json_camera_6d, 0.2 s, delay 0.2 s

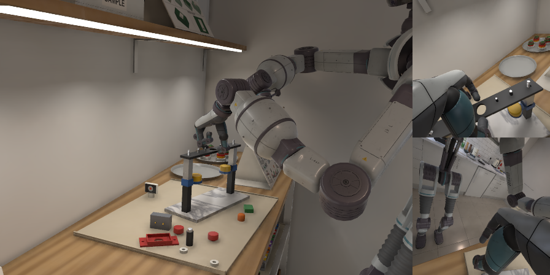R 265 23 1501, -6 98 19, 45 20 -87, 17, tips 22 32 153, 23 84 154, 9 54 92. L 20 48 1350, 8 94 32, 80 13 -59, 27, tips 24 -25 134, 25 -89 136, 9 -56 80. Base. Camera 1327, 5 -98 -19
{"right": {"position": [0.265, 0.023, 1.501], "rotation": [0.893, -0.038, 0.448, 0.446, 0.197, -0.873], "gripper": 0.017, "thumb": [0.022, 0.032, 0.153], "index": [0.023, 0.084, 0.154], "middle": [0.009, 0.054, 0.092]}, "left": {"position": [0.020, 0.048, 1.350], "rotation": [0.596, -0.301, 0.745, 0.799, 0.131, -0.587], "gripper": 0.027, "thumb": [0.024, -0.025, 0.134], "index": [0.025, -0.089, 0.136], "middle": [0.009, -0.056, 0.080]}, "base": [0.000, 0.000, 0.000]}

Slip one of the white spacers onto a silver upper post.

{"right": {"position": [0.265, 0.022, 1.501], "rotation": [0.893, -0.038, 0.448, 0.446, 0.198, -0.873], "gripper": 0.017, "thumb": [0.022, 0.032, 0.153], "index": [0.023, 0.085, 0.154], "middle": [0.009, 0.054, 0.092]}, "left": {"position": [0.016, 0.025, 1.321], "rotation": [0.572, -0.299, 0.764, 0.817, 0.128, -0.562], "gripper": 0.031, "thumb": [0.024, -0.024, 0.134], "index": [0.024, -0.093, 0.136], "middle": [0.009, -0.054, 0.092]}, "base": [0.000, 0.000, 0.000]}
